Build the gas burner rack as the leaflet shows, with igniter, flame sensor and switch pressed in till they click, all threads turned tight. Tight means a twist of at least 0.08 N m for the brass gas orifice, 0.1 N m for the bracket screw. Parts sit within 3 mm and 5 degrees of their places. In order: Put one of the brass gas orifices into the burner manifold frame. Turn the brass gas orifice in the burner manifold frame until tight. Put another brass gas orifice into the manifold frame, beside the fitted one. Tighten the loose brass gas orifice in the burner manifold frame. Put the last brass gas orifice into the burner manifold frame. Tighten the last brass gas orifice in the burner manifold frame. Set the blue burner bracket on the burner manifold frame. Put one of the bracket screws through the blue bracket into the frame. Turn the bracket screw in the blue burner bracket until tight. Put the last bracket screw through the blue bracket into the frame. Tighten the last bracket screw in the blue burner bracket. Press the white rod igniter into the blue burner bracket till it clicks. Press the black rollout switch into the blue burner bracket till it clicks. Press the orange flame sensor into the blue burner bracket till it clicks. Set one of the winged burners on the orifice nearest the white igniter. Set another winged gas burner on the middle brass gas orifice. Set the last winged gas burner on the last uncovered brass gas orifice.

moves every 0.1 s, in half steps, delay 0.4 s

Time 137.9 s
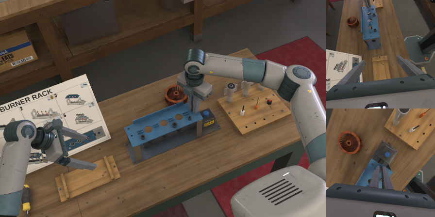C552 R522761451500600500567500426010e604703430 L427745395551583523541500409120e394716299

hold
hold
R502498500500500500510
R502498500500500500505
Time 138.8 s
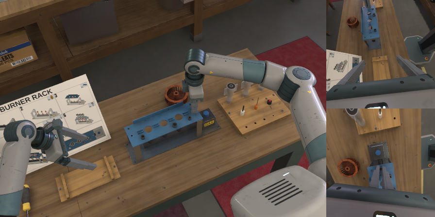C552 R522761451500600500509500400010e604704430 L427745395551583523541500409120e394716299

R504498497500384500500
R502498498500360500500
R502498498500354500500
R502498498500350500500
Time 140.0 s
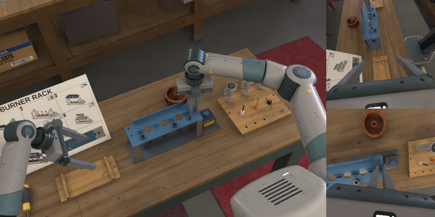C552 R522761451500600500598500520015e604702430 L427745395551583523541500409120e394716299

R502498500500350500500
R502498500500350500500
R502498500500350500500
R504498497500350500500
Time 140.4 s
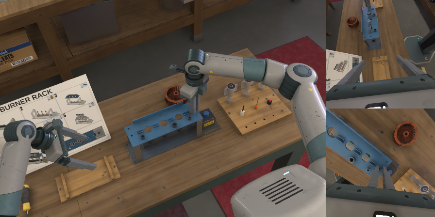C552 R522761450500600500549500587015e604701430 L427745395551583523541500409120e394715298

R504498497500350500500
R504498497500350500500
R502498500500348500500
R502498500500348500500
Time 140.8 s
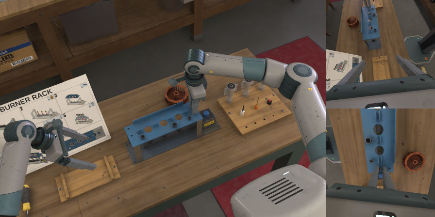C552 R522761451500600500467500594015e604700430 L427745395551583523541500409120e394715298

R502498500500350500500
R502498498500350500500
R504498497500350500500
R504498497500350500500
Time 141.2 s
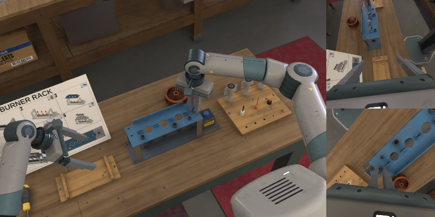C552 R522761451500600500407500537015e605700430 L427745395551583523541500409120e394715298

R504498499500350500500
R502498500500366500500
R502498500500410500500
R502498498500454500485
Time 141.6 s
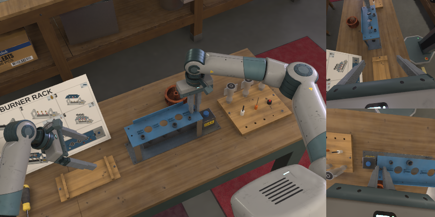C552 R522761450500600500411500454015e605700430 L427745395551583523541500409120e394715298

hold
hold
hold
R502498500502518500500
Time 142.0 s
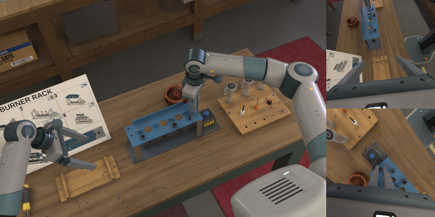C552 R522761451500600500459500409015e605700430 L427745395551583523541500409120e394715298

R502498500502562500500
R502498500500606500500
R502498500500634500500
R502498500500646500500
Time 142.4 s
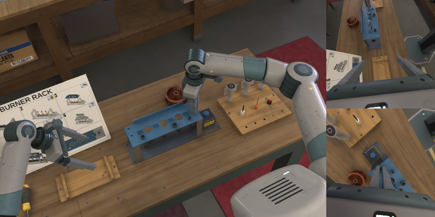C552 R522761450500600500463500407009e605699430 L427745395551583523541500409120e394715298

R502498500500648500500
R502498500500650500500e496496501
R502498500500650502500
R502498500502652500500
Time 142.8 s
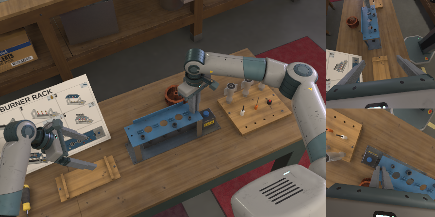C552 R522761451500600500419500442009e604700430 L427745395551583523541500409120e394715298

R502498500502650500500
R502498500500650500500
R502498500500650502500
R502498500500652502500
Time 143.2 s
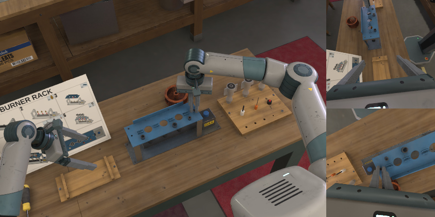C552 R522761451500600500403500522009e604700430 L427745395551583523541500409120e394716299

R502498500502652502500
R502498500500650500500
R502498500500650500500
R502498500500650500500
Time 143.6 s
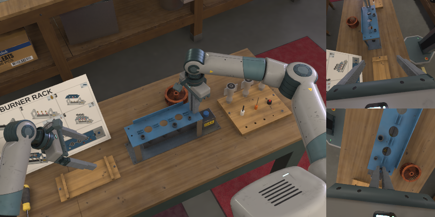C552 R522761450500600500453500588009e604700430 L427745395551583523541500409120e394716299

R502498500500650500500
R502498500502650500500
R502498500502650500500
R502498500502652500500
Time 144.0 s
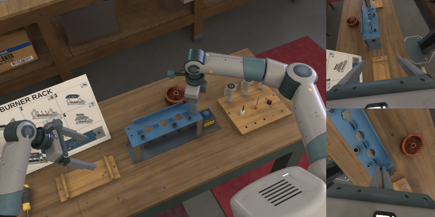C552 R522761450500600500535500594009e604700430 L427745395551583523541500409120e394716299

R502498500502652502500
R502498500502650502500
R502498500500650502500
R502498500500650500500
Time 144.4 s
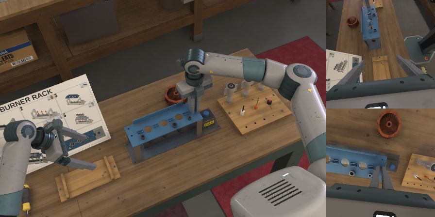C552 R522761451500600500594500535009e604701430 L427745395551583523541500409120e394716299

R502498500500650500500
R502498500500650500500
R502498500500644500500
R502498500500604500500
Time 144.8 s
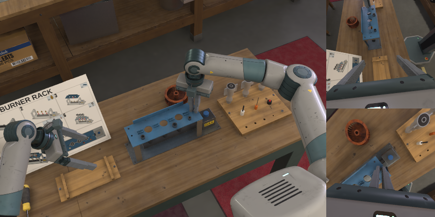C552 R522761451500600500588500453009e604702430 L427745395551583523541500409120e394716299

R502498500500558500500
hold
hold
hold
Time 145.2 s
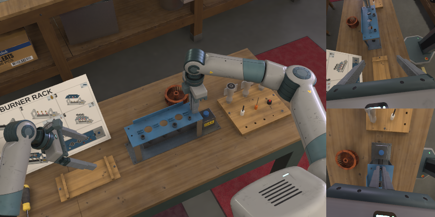C552 R522761450500600500525500403009e604703430 L427745395551583523541500409120e394716299

hold
R502498500500500502510
R502498500500500502506
hold
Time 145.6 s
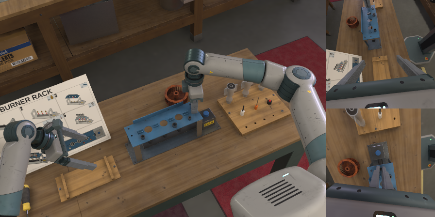C552 R522761450500600500508500400009e604703430 L427745395551583523541500409120e394716299

hold
R504498497500474500500
R504498497500430500500
R504498497500388500500
R502498498500364500500
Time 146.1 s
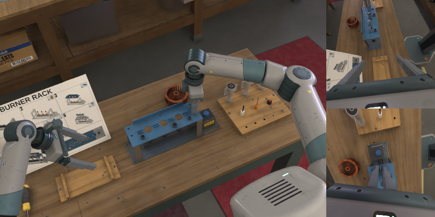C552 R522761451500600500508500400015e604703430 L427745395551583523541500409120e394716299

R502498498502356500500
R502498500502354500500
R502498500500354500500
R504498499500352500500
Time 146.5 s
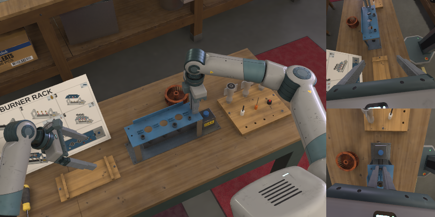C552 R522761451500600500537500407015e604703430 L427745395551583523541500409120e394716299

R502500500500352500500
R504500499500352500500
R502498500500354500500
R502498498500354500500
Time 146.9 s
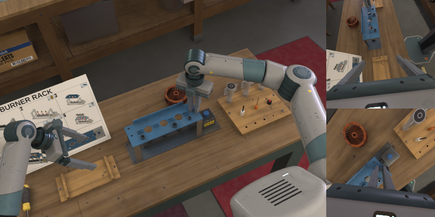C552 R522761451500600500593500464015e604703430 L427745395551583523541500409120e394716299

R502498498500352500500
R502498498500352500500
R504498499500352500500
R504498499500354500500
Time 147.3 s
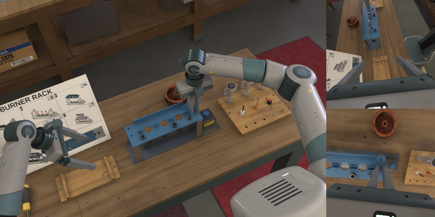C552 R522761451500600500589500545015e604702430 L427745395551583523541500409120e394716299

R504498499500354500500
R502498498500354500500
R502498498500352500500
R502498498500352500500
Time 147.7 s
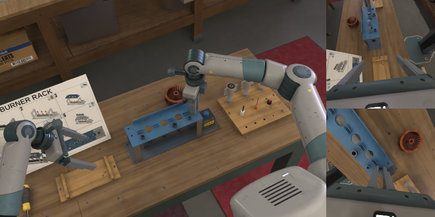C552 R522761451500600500527500596015e604702430 L427745395551583523541500409120e394716299

R502498500500378500500
R502498500500422500500
hold
hold
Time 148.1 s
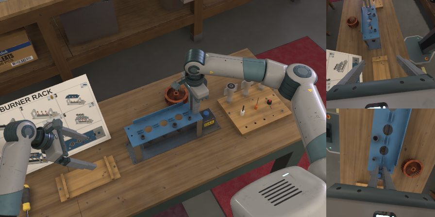C552 R522761450500600501447500585015e604701430 L427745395551583523541500409120e394716299

hold
hold
R504498497500500500485
hold
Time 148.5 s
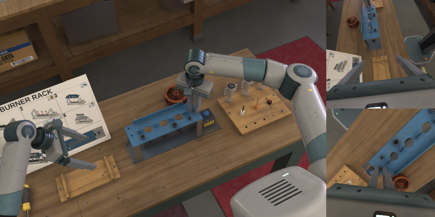C552 R522761451500600501411500545015e604701430 L427745395551583523541500409120e394716299

hold
hold
R502498498500524500500
R502498498500568500500
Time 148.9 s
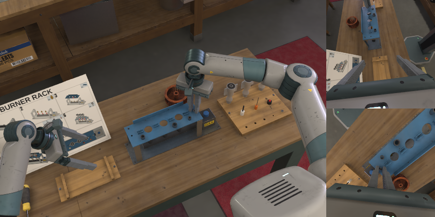C552 R522761451500600500410500544010e604701430 L427745395551583523541500409120e394716299

R502498498500610500500
R502498498500636502500e496498501
R502498500500644502500
R502498500500646502500
R502498500500648502500
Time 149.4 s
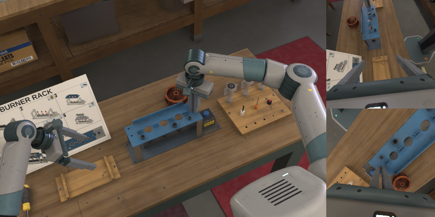C552 R522761451500600500416500555009e604701430 L427745395551583523541500409120e394716299

R502498500500648502500
R502498500500648502500
R502498500500648500500
R502498500500648500500
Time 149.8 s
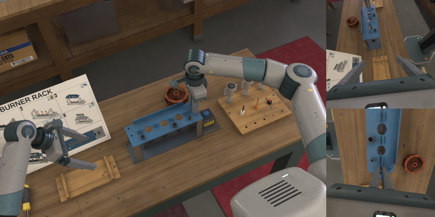C552 R522761451500600500479500598009e604701430 L427745395551583523541500409120e394717299

R502498500500648500500
R502498500502646500500
R504498497500648500500
R504498497500648500500
